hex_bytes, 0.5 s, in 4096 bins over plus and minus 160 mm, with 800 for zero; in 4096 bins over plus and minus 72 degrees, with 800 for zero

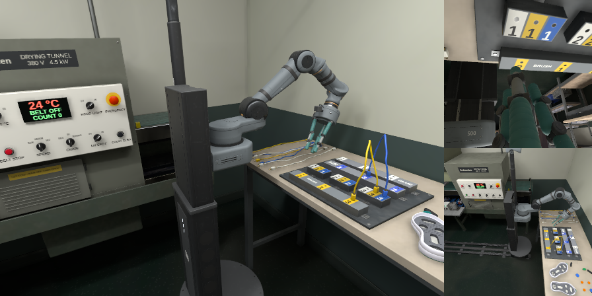R 390 399 1042, -46 80 -38, 89 39 -25, 30. Base. Camera 1385, -2 34 94, 100 5 0

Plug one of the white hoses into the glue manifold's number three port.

CED4FD989A377AC4EAC4C800800800
